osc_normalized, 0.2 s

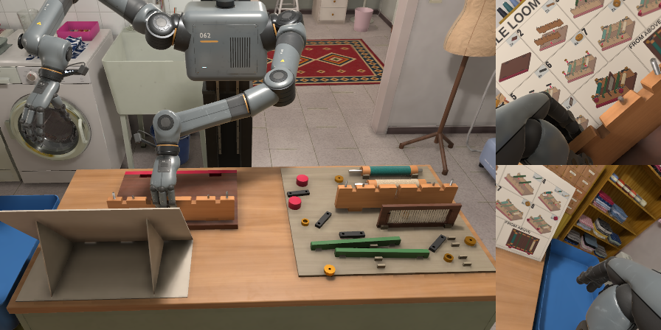R 424 -510 224, 0 0 -100, 91 -42 0, 96, tips 17 -13 122, 29 106 123, 6 107 125, -18 107 121. L 610 -177 86, 3 2 -100, -100 5 -3, 10, tips 17 -31 123, 24 -58 125, 6 -57 123, -13 -57 120. Base. Camera 1449 18 839, -80 4 -60, 4 100 1

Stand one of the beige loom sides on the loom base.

[0.000, 0.000, 0.000, 0.000, 0.000, 0.000, -1.00, 0.000, 0.000, 0.000, 0.000, 0.000, 0.000, 0.000, 0.000, 0.000, 0.000, 0.000, 0.000, -0.001, 0.002, -0.028, 0.007, 0.005, -0.003, 1.00, 0.000, 0.000, 0.000, 0.000, 0.000, 0.000, 0.000, 0.000, 0.000, 0.000, 0.000, 0.000, 0.000, 0.000, 0.000]
